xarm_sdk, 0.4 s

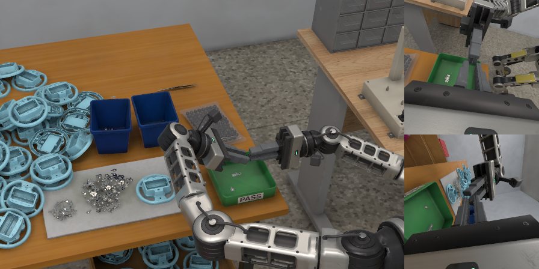R 489 274 133, 0 100 0, 0 0 100, 11. L 489 306 132, 0 -86 -50, -100 0 0, 14. Camera -650 806 1304, 71 -24 -66, -30 -95 3
right.set_servo_cartesian([489.2, 274.0, 133.0, 89.9, 0.1, -179.9])
right.set_gripper_position(84)
left.set_servo_cartesian([489.3, 306.2, 131.6, -179.9, -59.8, -90.0])
left.set_gripper_position(107)

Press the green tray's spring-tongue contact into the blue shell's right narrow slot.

right.set_servo_cartesian([489.3, 274.0, 133.0, 89.9, 0.1, -179.9])
right.set_gripper_position(0)
left.set_servo_cartesian([489.9, 306.7, 131.2, -180.0, -59.8, -90.0])
left.set_gripper_position(0)
